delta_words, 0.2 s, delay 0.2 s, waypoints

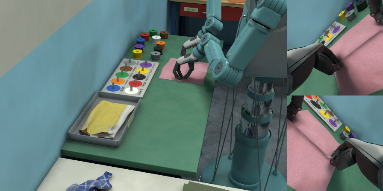R 254 904 1963, 1 100 2, -98 0 22, 2, tips 16 39 122, 21 54 123, 4 57 124. L 209 904 1774, -1 100 0, 98 1 -21, 5, tips 16 -39 121, 20 -54 122, 4 -63 124. Base. Camera 917, 1 49 87, 100 -2 0

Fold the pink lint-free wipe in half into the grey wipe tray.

R right 1 down 3 tipleft 1 close 1t501507498i500494498m500495499 L right 1 down 2 near 1 tipaway 0 close 5t500494499i500505499m500505500 B500500500
